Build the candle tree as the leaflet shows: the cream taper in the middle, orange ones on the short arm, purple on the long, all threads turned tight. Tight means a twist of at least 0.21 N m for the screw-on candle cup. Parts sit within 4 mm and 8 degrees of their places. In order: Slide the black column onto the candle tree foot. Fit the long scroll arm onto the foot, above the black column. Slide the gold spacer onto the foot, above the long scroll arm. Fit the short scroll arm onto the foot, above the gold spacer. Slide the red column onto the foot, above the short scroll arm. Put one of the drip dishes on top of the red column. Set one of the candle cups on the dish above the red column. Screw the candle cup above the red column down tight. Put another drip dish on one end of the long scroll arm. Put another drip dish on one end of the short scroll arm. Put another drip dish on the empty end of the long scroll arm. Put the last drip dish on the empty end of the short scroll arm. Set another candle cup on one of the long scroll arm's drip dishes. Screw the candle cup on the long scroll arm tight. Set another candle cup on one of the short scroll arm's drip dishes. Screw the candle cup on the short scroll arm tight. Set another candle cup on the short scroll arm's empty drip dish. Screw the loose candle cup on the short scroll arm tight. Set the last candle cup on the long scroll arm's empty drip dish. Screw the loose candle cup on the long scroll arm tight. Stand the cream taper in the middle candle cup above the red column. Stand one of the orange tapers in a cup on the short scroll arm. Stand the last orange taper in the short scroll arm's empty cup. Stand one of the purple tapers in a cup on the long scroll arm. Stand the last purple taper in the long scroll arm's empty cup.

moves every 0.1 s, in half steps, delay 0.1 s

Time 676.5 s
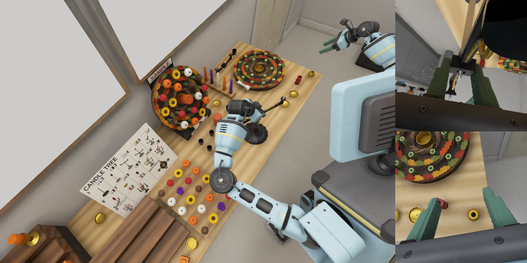C562 R656723487446576535555500584060e709698396 L559723385562572532454500589030e505700295

L499570498
L500568500
L500568500
L500560500
L500546500
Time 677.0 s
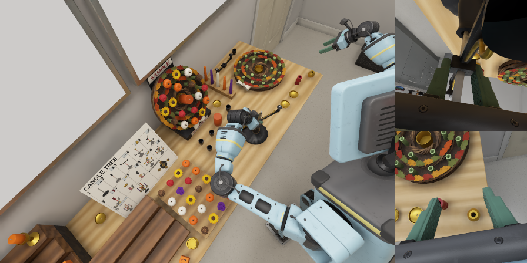C562 R656723487446576535555500584060e709698396 L559743385562572532454500589030e506710293

L500532500
L502520499
L502510499
hold
L499500498
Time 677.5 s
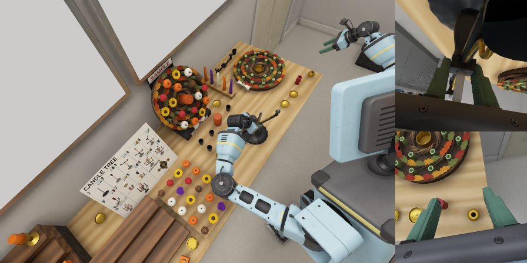C562 R656723487446576535555500584060e709698396 L559751385562572532454500589030e507714293

hold
hold
L500500500500500500518
hold
hold
L500500500
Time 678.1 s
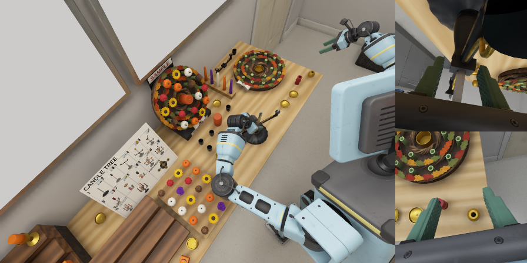C562 R656723487446576535555500584060e709698396 L559751385562572532454500589048e507714292

R500508500500502500500 L494492496
R503524501500506500500 L481478490
R504550500501514502500 L460460479500484500500
R505580502501522502500 L438442462498458501500
R505600502503526501500 L420434448497438503500
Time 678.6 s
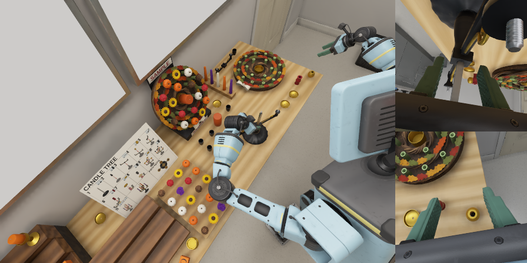C562 R657735488449576541563500578060e713703394 L550743380556572540441500581048e501710283

R507606502503528501500 L410436440497424503500
R507602502501526502500 L406450434496418501497
R507588502501522502500 L402462429494416502500
R504566500503518501500 L403476428494420500500
R504542500503512501500 L412488433496428500500
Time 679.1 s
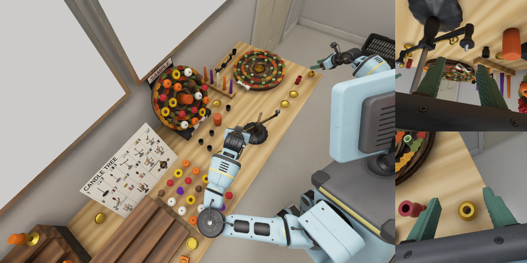C562 R658758488458575551578500563060e716711391 L527731364517575564403500526045e493700259

R504524500500506500500 L430496448496444500500e498484445
L455500466497464499500
L476500482498480501500
hold
hold
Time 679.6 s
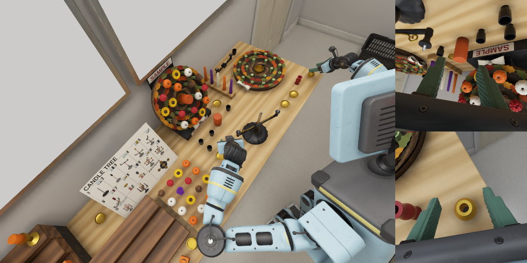C562 R659763488460574554580500560060e717714390 L513730353492576564401500488045e492696245

hold
R498510501
R497522499
R497536499
R497544499
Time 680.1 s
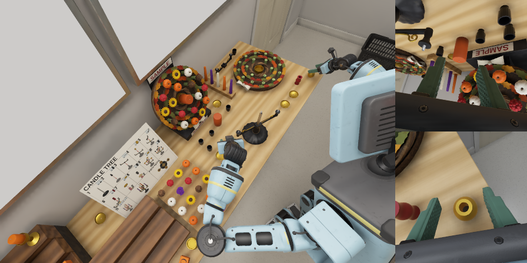C562 R659766488460574554580500560060e716715390 L513730353492577564401500488045e492696245

R499544498
R502540499
R500530500
R500520500
R500508500
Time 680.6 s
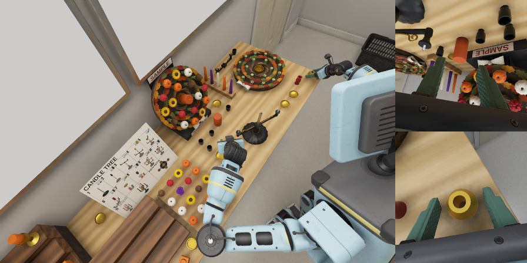C562 R659776488460574553580500560060e713719390 L513730353492577564401500488045e492696245

hold
hold
R501500502502500499460
R501500502502500499460
R500500500500500500460
R500500500498500501460
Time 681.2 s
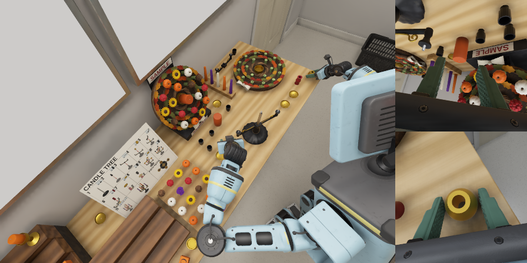C562 R659777488460574554580500560041e713720390 L513730353492577564401500488045e492696245

R500500500500500500490
R500500500500500500490
R500500500500500500490
hold
hold
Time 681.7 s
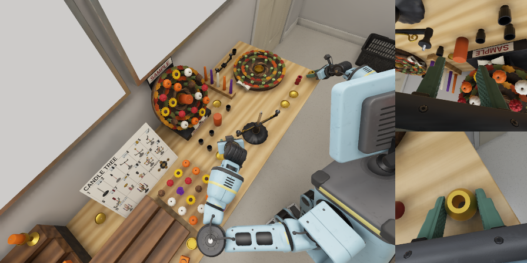C562 R659777488460574554580500560041e713720390 L513730353492577564401500488045e492696245

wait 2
R499482498
R496462495
R480444482500492500500
R460434462500484500500
R446424450500478500500
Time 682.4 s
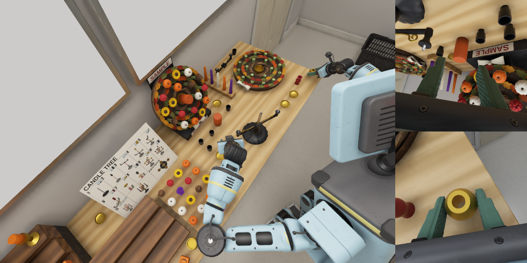C562 R657770486459574553579500562041e716717390 L513730353492577564401500488045e492696245

R439418442500476500500
R433420434498474501500
R431424432498474501500
R425430428500474500500
R422436425500472500500e493480509
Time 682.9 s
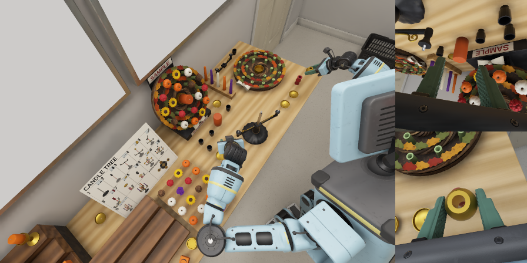C562 R638746468447574541561500579041e721709389 L513730353492577564401500488045e492696245

R421446423498472501500e485482512
R420450422498474501500
R418454420500474500500
R417458419500474500500
R416460417500474500500
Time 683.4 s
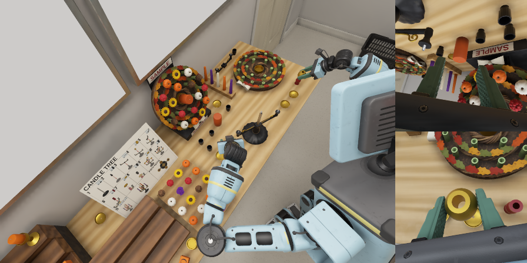C562 R618733448440574528542500591041e716707392 L513730353492577564401500488045e492696245

R417462419498474501500
R417462419498474501500
R417464419500476500500
R416464417500476500500e438484518
R419462418500474500500e433482515
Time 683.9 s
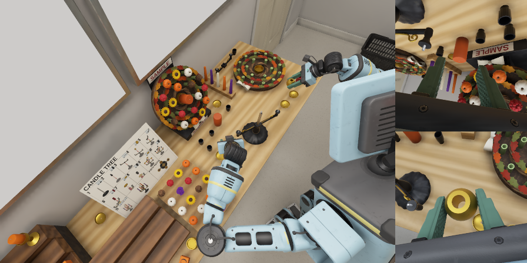C562 R595723425435575513519500598041e702706397 L513730353492577564401500488045e492696245

R421462417500474500500
R419464420500476500500
R429468429500478500500
R440472440499480503500
R460480458499486503500
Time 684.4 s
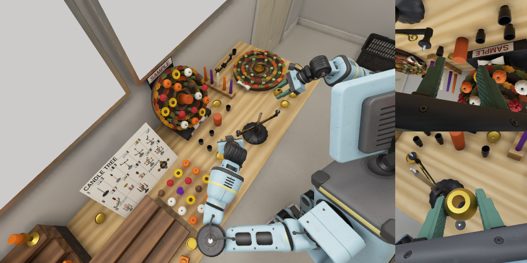C562 R574713403434575497496500600041e682701400 L513730353492577564401500488045e492696245

R475486475500492500500 L500500500
R489494489
hold
hold
R493502492
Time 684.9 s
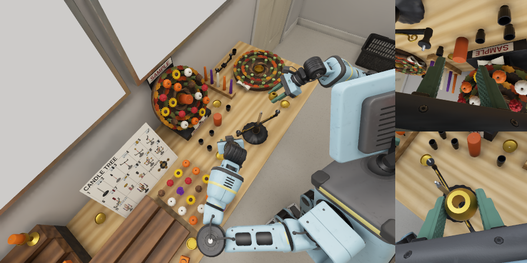C562 R567710396434575492488500599041e675700400 L513730353492577564401500488045e492696245

R482506481
R466510468
R454512458
R453514456501502502500
R462514463
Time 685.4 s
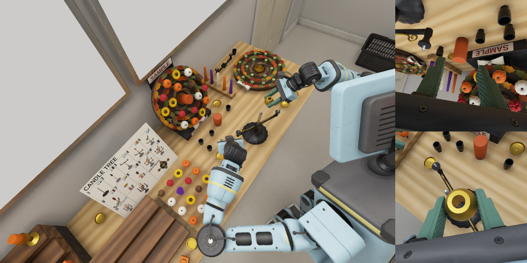C562 R560712390434575492488500599041e668700399 L513730353492577564401500488045e492696245

R475512475
R486508486
hold
R499502498
hold
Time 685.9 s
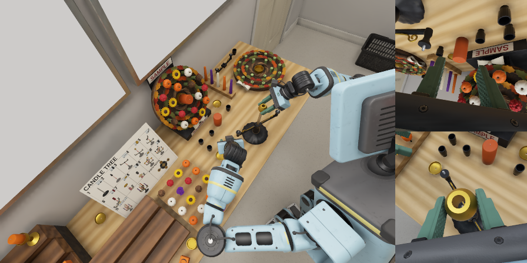C562 R554715383433574493489500599041e663701398 L513730353492577564401500488045e492696245

R500500500
R500500500
R500508500
R500516500
R500522500
R500524500
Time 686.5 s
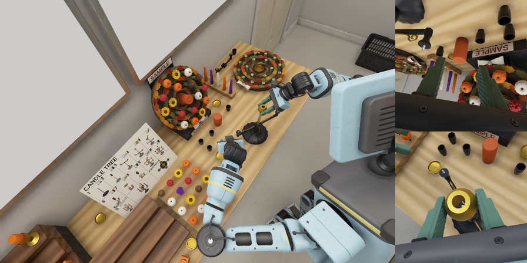C562 R554717383433574493489500599041e663703398 L513730353492577564401500488045e492696245

R500532500
R500544500
R500558500
R500570500
R500574500
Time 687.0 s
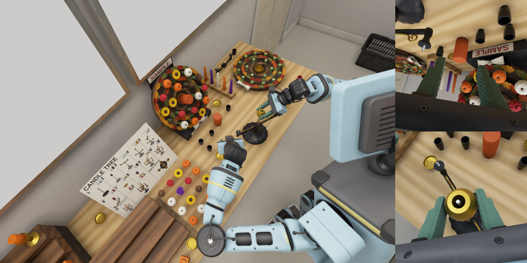C562 R554728383433574493489500599041e664709397 L513730353492577564401500488045e492696245

R500572500
R501560502
R501544502
R500530500
R500520500
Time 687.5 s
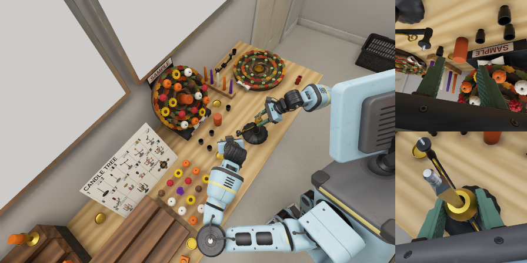C562 R554745383433574493489500599041e667718395 L513730353492577564401500488045e492696245

hold
hold
R500504500499500498518
hold
hold
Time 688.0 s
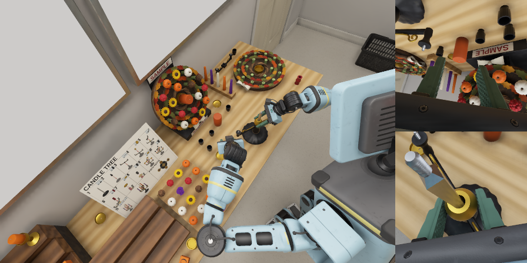C562 R554748383433574493489500599041e667719395 L513730353492577564401500488045e492696245

R500498500
R503496501
R511486502
R526472505
R547454522500502500500
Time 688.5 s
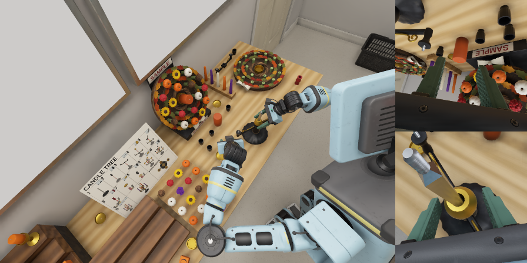C562 R555747383433574492489500599059e668719395 L513730353492577564401500488045e492696245

R565444539500506500500
R574440557501508502500
R574444570500510500500
R569458583500518500500
R563476596500526500497
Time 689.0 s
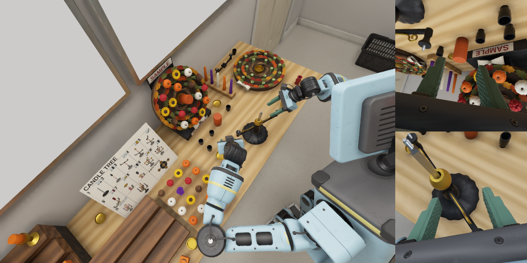C562 R572732396433574497495500600059e684712398 L513730353493577564401500488045e492696245

R555496607501532502500
R549508614501536502500e540492497
R543520616501540502500
R537526617501542502500
R534532615501542502500
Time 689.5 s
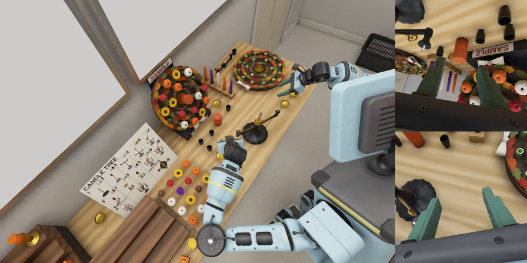C562 R587732426434573518526500597059e696709398 L513730353492577564401500488045e492696245

R533534618503544501495
R534536615503544501500
R533536614501542502500
R534534615503542501500
R533532612503542501497
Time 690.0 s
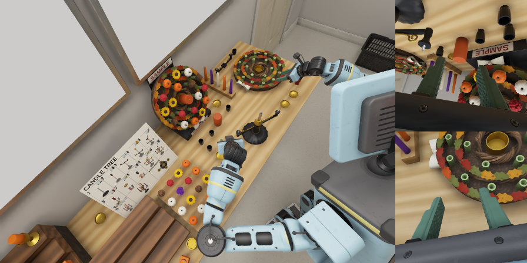C562 R597742461447572545565500576051e691712398 L513730353492577564401500488045e492696245

R530530600502538499500
R526526582502532499500
R518518557503524501500
R509510535503514501500
R502504516500506500500
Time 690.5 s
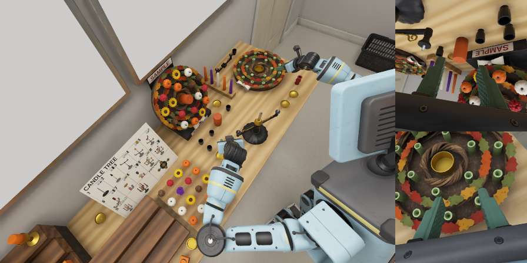C562 R604748483462571559584500555048e682713398 L513730353492577564401500488045e492696245

hold
hold
hold
B501500501
B507499507
B519497518
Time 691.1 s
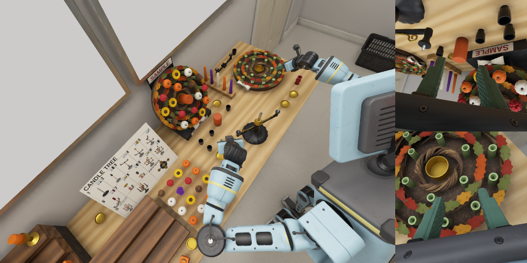C562 R604749485463571560585500553048e680712398 L513730353492577564401500488045e492696245

B533494530
B545493541
B554492549
B558492553
B559492554
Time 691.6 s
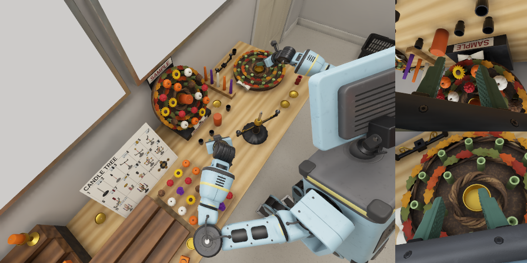C562 R564749499455571554576500565048e647712427 L493730355483577562404500474045e487696245

B556492553
B551492548
B542494540
B531495529
B517497516
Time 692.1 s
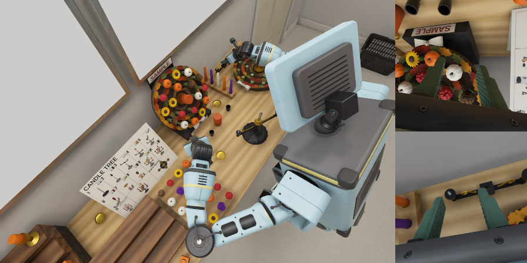C562 R514750507446571545564500577048e614712448 L469730354473577558409500458045e483696244

R505494496
hold
hold
hold
hold
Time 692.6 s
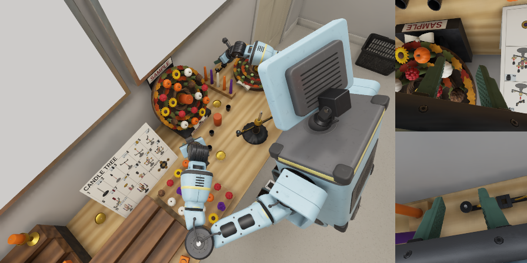C562 R507749507445571544562500578048e608712451 L465729352471577558410500455045e482696244

hold
hold
R499510498
R496522500
R494536500
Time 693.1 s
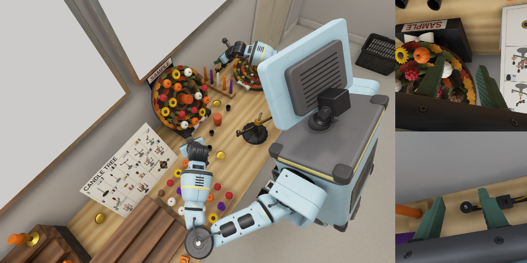C562 R507750507445571544562500578048e607713451 L465730352471577558411500455045e482696244

R493540498
R495534498501500502500
R496520500
R498508501
hold
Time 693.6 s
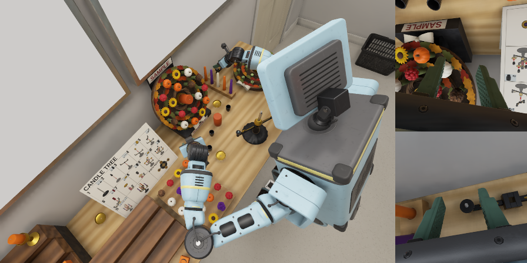C562 R505758507444571544562500578048e605716449 L465730352471577557411500455045e482696244

hold
R498514505
R495528508500498500500
R496540506
R499544503
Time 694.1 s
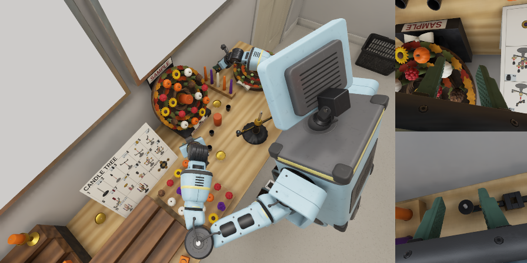C562 R504761508444571544562500579048e603717448 L465730352471577557411500455045e482696244

R500540500
R497526499
R500514500
hold
hold
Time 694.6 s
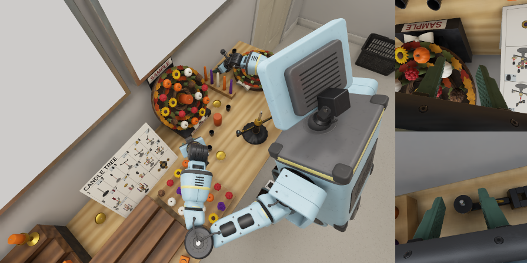C562 R504770508444571543561500579048e601720446 L465730352471577557411500455045e482696244

R500500500500500500460
R500500500500500500460
R500500500500500500460
R500500500500500500469
hold
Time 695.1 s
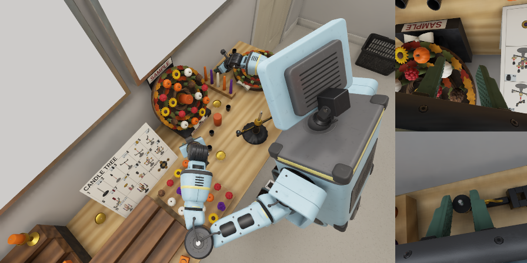C562 R504770508444571543561500579025e601720446 L465730352471577558411500455045e482696244

hold
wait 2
R500484500
R500464500
R498434501
R499414498
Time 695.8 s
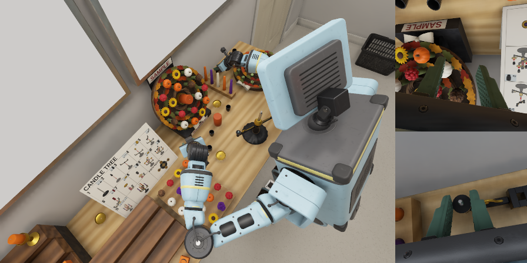C562 R504765508444571543561500579025e602719447 L465730352471577557411500455045e482696244

R500410500
R500424500
R500448500
R500468500
R500486500
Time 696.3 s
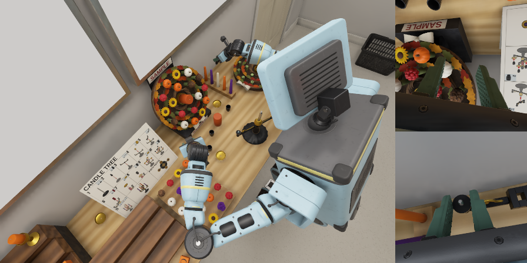C562 R504746508444571543561500579025e604711451 L465730352471577558411500455045e482696244

hold
hold
hold
R500500500501500497500 B496501497
B487503488
B474506475
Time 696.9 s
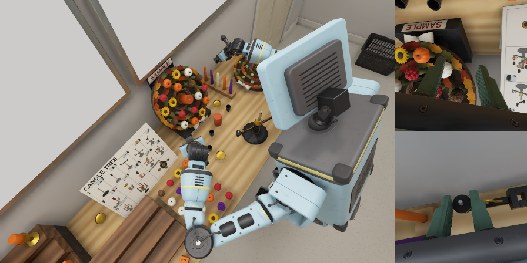C562 R505745508445571543562500579025e605710450 L465730353472577557410500456045e482696244

B461509463
B451511453
B445513447
B442514445
B443514446
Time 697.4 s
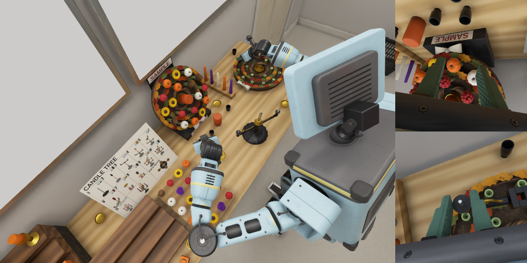C562 R548745504452571551573500569025e638710431 L486730355480577561405500469045e486696245

B448513449
B456511456
B466508467
B478505479
hold
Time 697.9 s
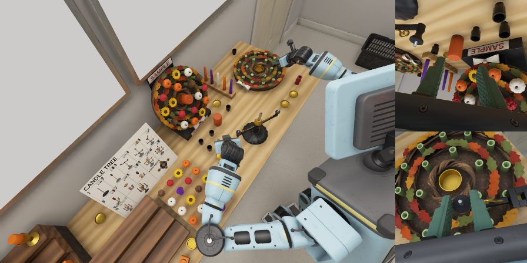C562 R598744488461571559584500555025e674710402 L511729354491577564401500487045e491696246

hold
hold
hold
hold
hold
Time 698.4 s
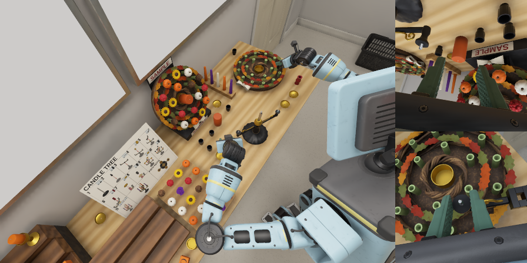C562 R601745488462571559584500554025e676710400 L512730354492577564401500488045e491696246

hold
hold
R495494482500494500500
R487484462500486500500
R478474433502474499500
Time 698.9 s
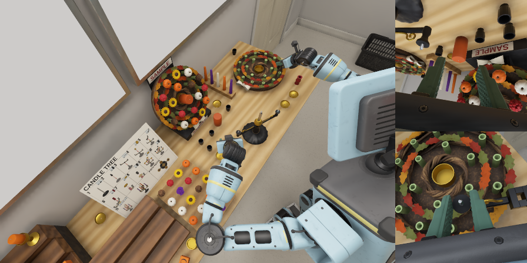C562 R601744486461571559583500555025e677710400 L512730354492577564401500488045e491696246

R469466409502464499500
R466464395499460498500
R464462390499458498500
R463462388500456500500
R465460387500456500500
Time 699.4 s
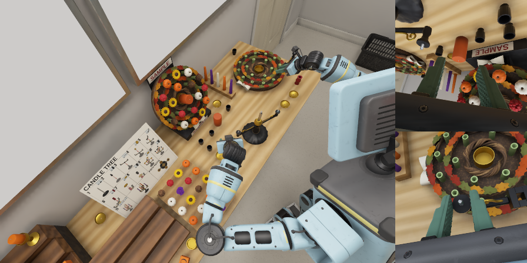C562 R593735462445571544562499578025e689711399 L512730354492577564401500488045e491696246

R465460387500456500500
R465460387500458500500
R464460385500458500500
R466458385500456500500
R466458385500456500500
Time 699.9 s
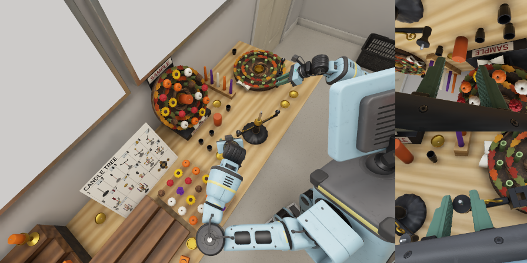C562 R584725430432571519527499596025e692709399 L512730354492577564401500488045e491696246

R467460386500456500500e476484505
R468460386500456500500
R469460388500458500500
R468460386500458500500
R472460389500458500500
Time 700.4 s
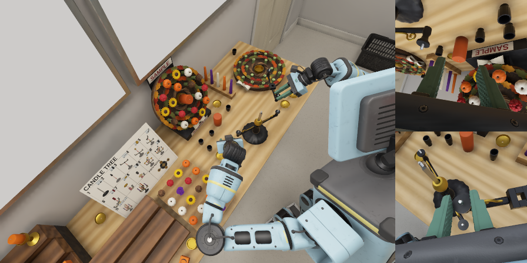C562 R575714399430571490486500599025e684706400 L512730354492577564401500488045e492696246

R475466402500464500500
R480472420501470502500
R487480445501478502500
R492486469500488500500
R497494486500494500500
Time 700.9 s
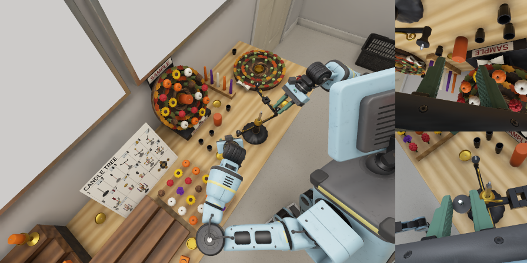C562 R569706375437571469456500590025e672703400 L512730354492577564401500488045e492696246

hold
hold
hold
hold
R495500491
R489504478501500502500
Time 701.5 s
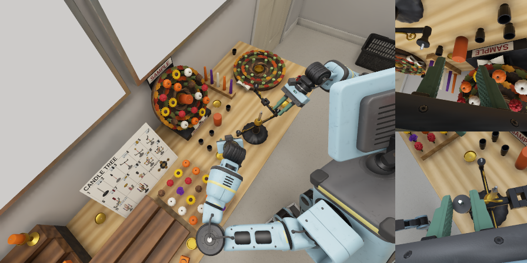C562 R569705373438571467453500588025e671703400 L512730354492577564401500488045e491696246

R483508468
R481512462
R484510470
R490508480
R496504491
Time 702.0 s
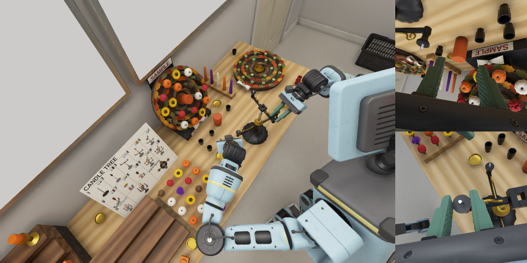C562 R565708365437571467453500588025e666704399 L512730354492577564401500488045e492696246

hold
hold
R501500502
R501508502
R501516502
R502522499
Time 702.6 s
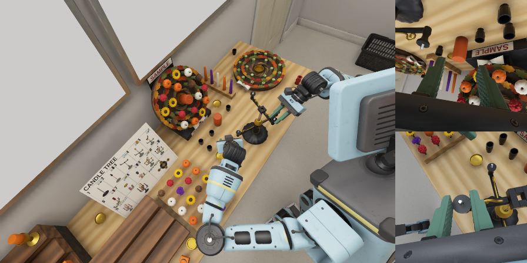C562 R564709364437571467453500588025e666705399 L512730354492577564401500488045e492696246

R500524500
R500530500
R500536500
R501554502
R501562502
